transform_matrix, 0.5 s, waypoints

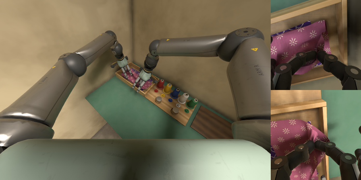R 556 -52 897, -2 18 -98, -72 68 14, 0, tips 0 -10 144, 23 77 145, 0 5 145, -23 77 145. L 731 93 887, 20 -13 -97, 87 49 11, 0, tips 0 10 143, 23 -78 145, 0 -5 145, -23 -78 145. Base. Head 0 56. Camera 125 0 1458, 56 0 -83, 0 -100 0
right matrix: -0.691 -0.723 -0.020 0.556 -0.713 0.677 0.185 -0.052 -0.120 0.142 -0.983 0.897; gripper: 0.000; thumb: 0.000 -0.010 0.144; index: 0.023 0.077 0.145; middle: 0.000 0.005 0.145; ring: -0.023 0.077 0.145
left matrix: -0.458 0.867 0.199 0.731 0.864 0.486 -0.128 0.093 -0.208 0.113 -0.972 0.887; gripper: 0.000; thumb: 0.000 0.010 0.143; index: 0.023 -0.078 0.145; middle: 0.000 -0.005 0.145; ring: -0.023 -0.078 0.145
base: 0.000 0.000 0.000
head: 0.001 0.977

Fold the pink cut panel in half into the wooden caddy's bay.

right matrix: -0.688 -0.720 -0.094 0.559 -0.717 0.654 0.242 -0.057 -0.113 0.234 -0.966 0.886; thumb: 0.000 0.003 0.138; middle: 0.000 -0.014 0.135; ring: -0.023 0.078 0.144
left matrix: -0.464 0.861 0.207 0.734 0.859 0.495 -0.135 0.091 -0.218 0.115 -0.969 0.885; thumb: 0.000 0.000 0.138; index: 0.023 -0.078 0.146; middle: 0.000 0.014 0.135
